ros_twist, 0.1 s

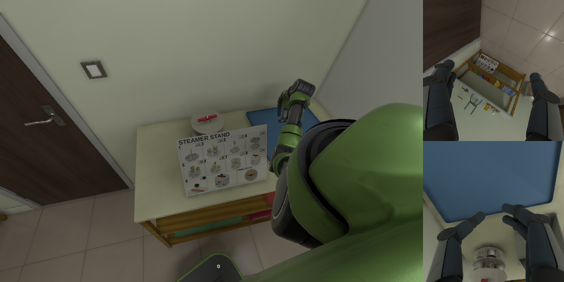R 490 -745 180, -1 0 -100, -89 46 1, 29, tips 0 -23 145, 12 22 146, -12 23 146. L 530 582 170, 50 31 -81, -87 19 -46, 126, tips 0 75 145, 12 -74 147, -12 -74 147. Base. Head -33 51. Camera 97 -42 869, 52 -34 -78, -54 -84 0

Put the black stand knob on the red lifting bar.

right_twist: {linear: {x: -0.089, y: -0.119, z: -0.043}, angular: {x: 0.01, y: -0.01, z: -0.10}}
right_gripper: {position: 0.028}
right_thumb: {thumb_x: 0.000, thumb_y: 0.000, thumb_z: 0.000}
right_index: {index_x: 0.000, index_y: 0.000, index_z: 0.000}
right_middle: {middle_x: 0.000, middle_y: 0.000, middle_z: 0.000}
left_twist: {linear: {x: 0.000, y: 0.000, z: 0.000}, angular: {x: 0.00, y: 0.00, z: 0.00}}
left_gripper: {position: 0.126}
left_thumb: {thumb_x: 0.000, thumb_y: 0.000, thumb_z: 0.000}
left_index: {index_x: 0.000, index_y: 0.000, index_z: 0.000}
left_middle: {middle_x: 0.000, middle_y: 0.000, middle_z: 0.000}
cmd_vel: {linear: {x: 0.000, y: 0.000}, angular: {z: 0.00}}
head: {pan: 0.00, tilt: 0.00}
